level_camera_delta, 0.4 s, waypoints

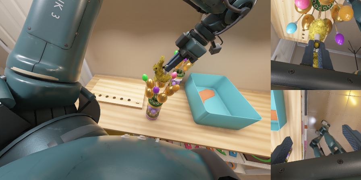R 530 115 -5, 0 100 -1, 15 -1 -99, 110. L 133 197 320, -49 87 10, -19 1 -98, 11. Base. Head 37 46. Camera 599, 0 72 70, 100 0 0

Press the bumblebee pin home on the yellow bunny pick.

R500500500 L500493500500500500498 B500500500
